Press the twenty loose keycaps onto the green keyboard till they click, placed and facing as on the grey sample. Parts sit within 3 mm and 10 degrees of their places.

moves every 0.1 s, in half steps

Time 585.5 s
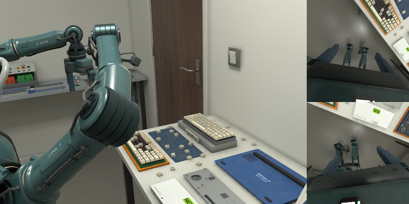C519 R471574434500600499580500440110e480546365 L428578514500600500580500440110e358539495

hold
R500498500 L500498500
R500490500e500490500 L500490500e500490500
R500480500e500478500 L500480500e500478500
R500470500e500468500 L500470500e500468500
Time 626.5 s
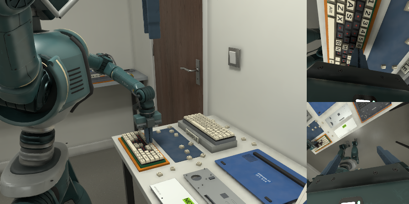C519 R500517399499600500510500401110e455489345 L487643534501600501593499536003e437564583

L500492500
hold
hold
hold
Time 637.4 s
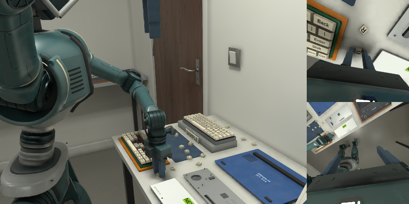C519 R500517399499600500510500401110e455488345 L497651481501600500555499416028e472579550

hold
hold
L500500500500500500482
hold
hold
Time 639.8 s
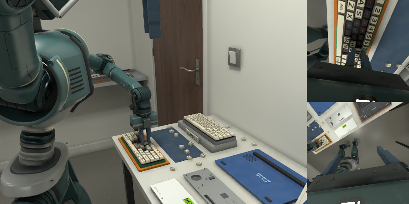C519 R500517399499600500510500401110e455488345 L484642530501600500593499536017e436564583

hold
hold
hold
L500504500
L501510499
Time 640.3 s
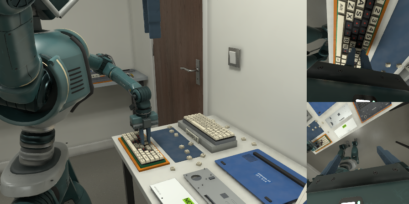C519 R500517399499600500510500401110e455488345 L484642530501600500593499536017e436564583

hold
hold
hold
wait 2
L500500500500500500510
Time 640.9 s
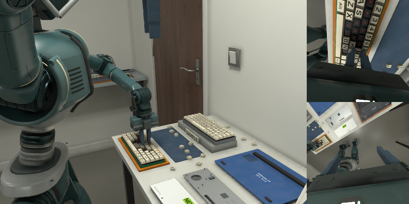C519 R500517399499600500510500401110e455488345 L484643530501600500593499536017e436565583

L500500500500500500504
L499498501
L499494501
L500494500
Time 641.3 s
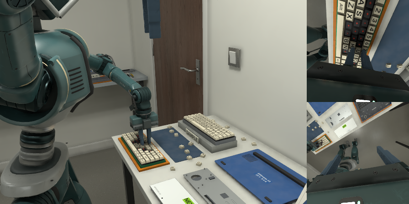C519 R500517399499600500510500401110e455488345 L484643530501600500593499536021e436564583

hold
hold
L500500500500500500486
hold
hold
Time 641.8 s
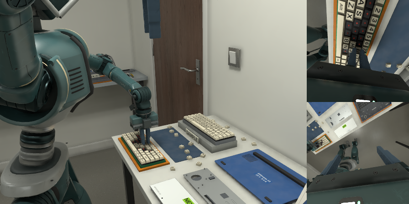C519 R500517399499600500510500401110e455488345 L484642530501600500593499536007e436564583

hold
hold
L500504500
L500508500
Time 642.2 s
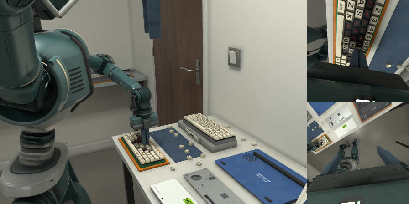C519 R500517399499600500510500401110e455488345 L484643530501600500593499536003e436564583

L500510500
L500514500
L500518500
L500522500
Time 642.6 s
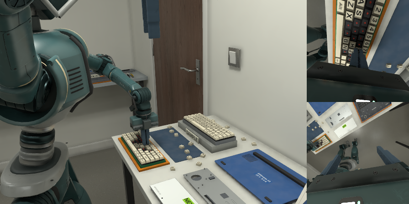C519 R499517398499600500510500401110e455488345 L484643530501600501593499536003e436565583

L497522500
L497520500
L497508500499500501500
L497496500
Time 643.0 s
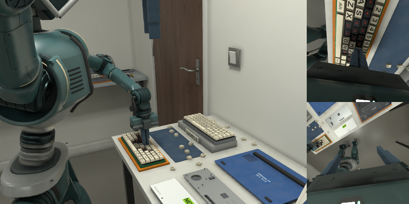C519 R500517399499600500510500401110e455489345 L484643530501600500593499536003e436565583

L499492499
L500494500
L500498500
hold
L503498500500500500525
